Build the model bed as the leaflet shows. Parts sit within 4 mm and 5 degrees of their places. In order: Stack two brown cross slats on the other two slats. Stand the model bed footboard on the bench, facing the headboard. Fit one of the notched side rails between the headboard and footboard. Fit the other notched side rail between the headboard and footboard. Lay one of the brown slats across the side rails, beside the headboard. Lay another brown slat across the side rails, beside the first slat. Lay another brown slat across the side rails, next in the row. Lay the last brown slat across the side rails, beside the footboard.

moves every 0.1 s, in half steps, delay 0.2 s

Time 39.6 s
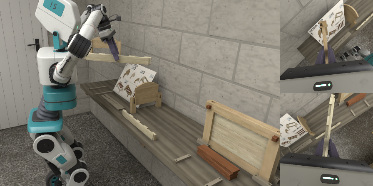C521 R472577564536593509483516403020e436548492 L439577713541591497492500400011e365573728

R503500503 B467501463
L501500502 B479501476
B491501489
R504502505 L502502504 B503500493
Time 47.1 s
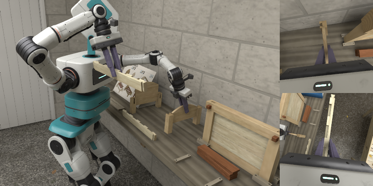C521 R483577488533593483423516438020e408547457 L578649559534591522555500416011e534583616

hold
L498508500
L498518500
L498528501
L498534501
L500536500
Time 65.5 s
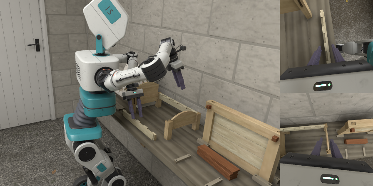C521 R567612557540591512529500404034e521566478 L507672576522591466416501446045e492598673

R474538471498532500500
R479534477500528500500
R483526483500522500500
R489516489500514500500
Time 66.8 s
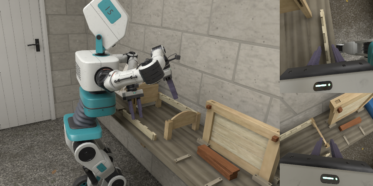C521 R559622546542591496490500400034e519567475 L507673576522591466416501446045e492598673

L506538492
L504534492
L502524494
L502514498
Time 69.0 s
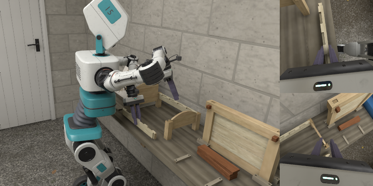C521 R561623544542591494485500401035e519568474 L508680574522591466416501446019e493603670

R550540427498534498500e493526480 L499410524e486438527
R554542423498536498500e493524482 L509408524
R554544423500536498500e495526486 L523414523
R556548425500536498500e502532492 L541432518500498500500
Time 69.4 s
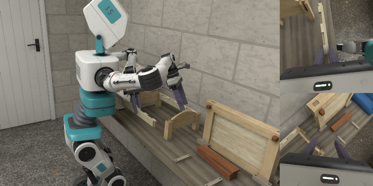C521 R570631529539591484462500408074e518574471 L508662579523591466416501446019e490592675

R556548427498534498500e506532496 L557452513
R556550427498534498500e508522502 L560476507
R556552429500534498500e512520505 L556492501
R556554433500532498500e517520509 L542500498
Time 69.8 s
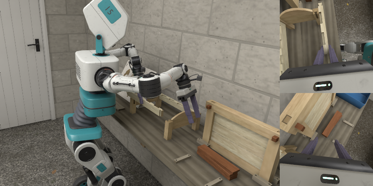C521 R583642513534590474438500421074e518581468 L518648582522591466416501446019e488584679

R556556433498532498500 L528504498
R555558437498528498500 L514502501
R553560443500524498500
R547556453500518498500
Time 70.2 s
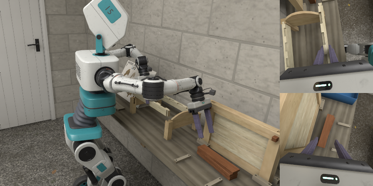C521 R593652499527590466422499437074e521584470 L526648582522592467416501446019e489585677

R540550464500512498500e521522519 L500500500
R529538476500506498500 L500500500
R517526487
R510512495
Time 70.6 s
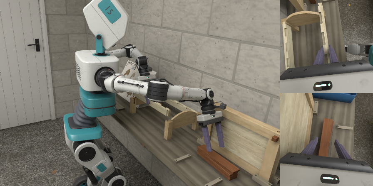C521 R604666487521590462413499450074e526588475 L526649582523591467416501446019e489585677

hold
R500500502
hold
hold
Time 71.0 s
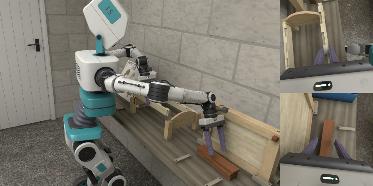C521 R606669486522590462413500450074e528589476 L526648582523591466416501446019e489585677

hold
L500508500
L500520500
L500528500
L500530500498500500500
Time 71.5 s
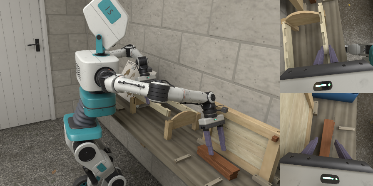C521 R606669486522590462413500450074e527589476 L526650582523591467416501446019e489586677

L500526500
L500524500
L500526500
L500530500
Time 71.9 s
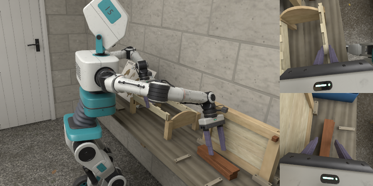C521 R606668486522590462413500450074e527589476 L526656582523591466416500446019e489589677

L500532500
L500528500
L500520500
L500512500
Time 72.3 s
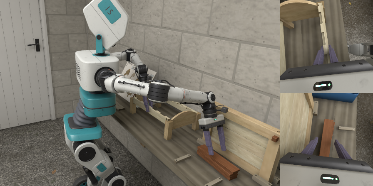C521 R606669486522590462413500450074e527589476 L526663582523591466416501446019e490593677

hold
hold
L500502500500500500514
hold
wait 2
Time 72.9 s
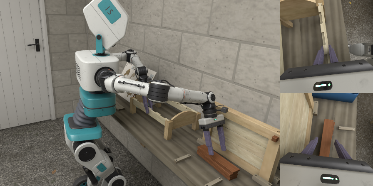C521 R606668486522590462413500450074e527589476 L526665582523591466416501446019e490595676

hold
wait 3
R502508498
R504516494
R504524492
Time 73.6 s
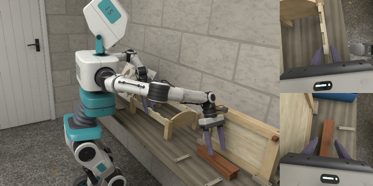C521 R606669486522590462413500450074e527589476 L526665582523591466416501446033e490595677

R506528492
R504522494
R502512498
hold
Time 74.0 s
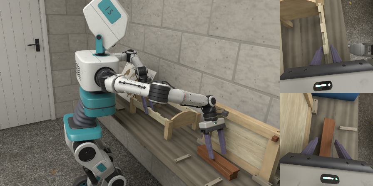C521 R607673484522590462413500450074e528591477 L526665582523591466416501446033e490595677

R500502500
R500500500500502500460
R500500500500502500460
R500500500500500500460
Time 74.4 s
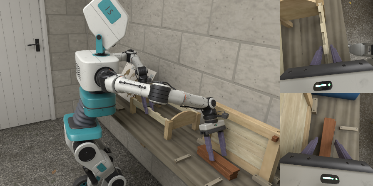C521 R607675484522590462413500450074e529591477 L526665582523591466416501446033e490595676

hold
R500500500500500500460
R500500500500500500460
R500500500500500500490
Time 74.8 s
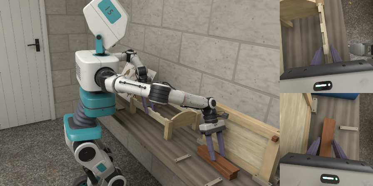C521 R607675484522590462413500451055e529591477 L526665582523591466416501446033e490595677

R500500500500500500490
R500500500500500500490
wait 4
R496490504 L498488504
R492480508 L494474508
R483466519500498500500 L489452517500498500500
R470454530 L485436525
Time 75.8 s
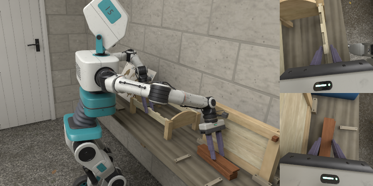C521 R606674485522590462413500451047e528591477 L526663583523591466416501446033e490594677

R456442541500496500500 L484424539500494500500
R447436549500492502500 L483420553500492500500e460452544
R441434553500492502500 L482422565500488500500
R441438557500490502500 L484430575500484500500
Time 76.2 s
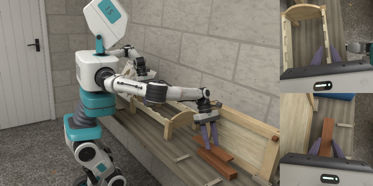C521 R599663492523590462415500448047e525589473 L523649590524591467418501443033e485587683

R444448565500486502500 L487436583500482500500
R448458575500482502500e502480506 L487440589500482500500
R453468585500474502500e509476514 L487448591500480502500
R455476591500468500500e513478519 L485454593500478502500
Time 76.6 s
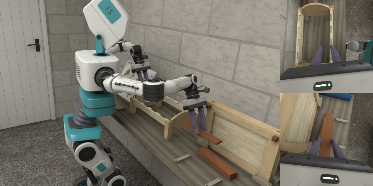C521 R586650506527590465420500440047e522586470 L520633607529591469426501433033e473579695

R457482595500466500500 L483462597500478500500
R457484597500466502500 L482468601500478500500
R458484599500466502500 L482474603500478500500
R458484599500464502500 L480480603500478500500
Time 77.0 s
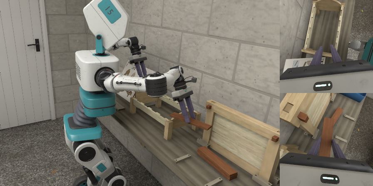C521 R578646523534589471434500425047e524581474 L517624625533591473436500423033e455578706

R457486597502464502500e525470547 L478490603502482500500e413516525
R457486597502464500500 L478500601502488502500e417518519
R460490598500466500500 L479506591500494502500
R460496600500466500500 L482510577500496500500
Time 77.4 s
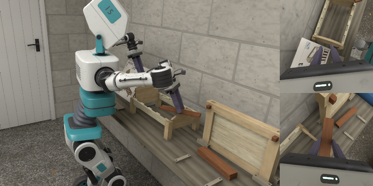C521 R567642547540590482460499408047e530576484 L511620651537590479450500414033e436582713

R460504600502464500500 L487510555502498500500
R460508598502464502500e522484569 L492506535
R462512598500466502500e520484575 L497504516
R462514600500466500500e518492577
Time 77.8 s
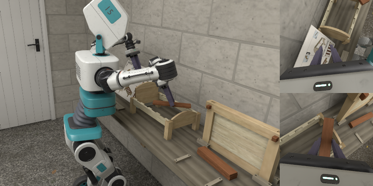C521 R558641570544590493486499401047e537571498 L508622666537590480452500412033e422587715

R460516600502466500500e514498577
R460514600502464500500e512502575
R460514598502464500500e508504576
R460514598502466500500e502506578
